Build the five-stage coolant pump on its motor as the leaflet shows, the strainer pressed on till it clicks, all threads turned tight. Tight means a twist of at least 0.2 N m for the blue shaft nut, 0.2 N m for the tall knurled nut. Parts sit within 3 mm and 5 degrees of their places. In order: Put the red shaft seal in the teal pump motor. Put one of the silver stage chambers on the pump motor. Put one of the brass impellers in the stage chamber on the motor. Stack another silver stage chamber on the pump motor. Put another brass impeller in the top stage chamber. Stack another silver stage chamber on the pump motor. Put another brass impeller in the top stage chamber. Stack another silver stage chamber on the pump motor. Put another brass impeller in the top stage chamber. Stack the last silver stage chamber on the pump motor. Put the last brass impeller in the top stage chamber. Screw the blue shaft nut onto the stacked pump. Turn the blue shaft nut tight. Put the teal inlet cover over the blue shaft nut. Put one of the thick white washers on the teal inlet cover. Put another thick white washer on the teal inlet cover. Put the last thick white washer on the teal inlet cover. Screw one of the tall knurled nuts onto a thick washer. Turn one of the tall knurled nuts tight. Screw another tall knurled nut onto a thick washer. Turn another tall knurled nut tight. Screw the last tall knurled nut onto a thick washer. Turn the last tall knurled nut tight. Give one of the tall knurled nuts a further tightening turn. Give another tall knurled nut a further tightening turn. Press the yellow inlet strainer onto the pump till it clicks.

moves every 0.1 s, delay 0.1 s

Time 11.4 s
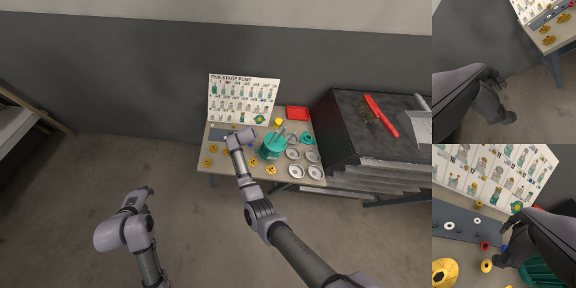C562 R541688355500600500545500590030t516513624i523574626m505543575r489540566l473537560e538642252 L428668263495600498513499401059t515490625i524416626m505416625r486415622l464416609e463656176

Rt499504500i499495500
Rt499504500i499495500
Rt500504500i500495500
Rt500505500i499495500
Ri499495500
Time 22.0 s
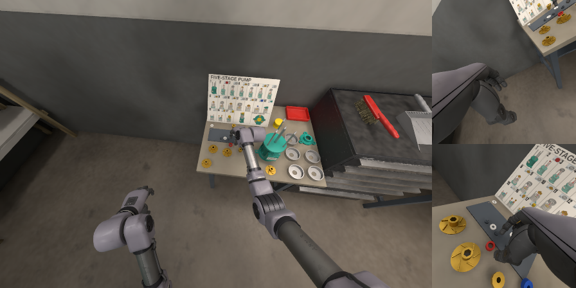C560 R525684366484599494470501595023t515521625i523573626m505544574r489540566l473538560e543632266 L426660275495600498511499401059t515490625i524416626m505416625r486415622l464416609e459648187

R492500491 B507487503
R493500491 B507487503
R491500491500501500500 B507487503
R491500490 B507487503
R492501491 B507487503
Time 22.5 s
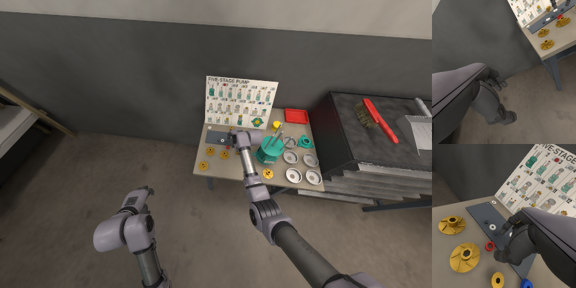C561 R524688362483598495471500596023t515521625i523573626m505544574r489540566l473538560e544640261 L430664275495600498512499401059t515490625i524416626m505416625r486415622l464416609e464652188

R493500492 B506488503
R494500493 B506490503
R494500494 B505491502
R494500495500501500500 B504493501
hold
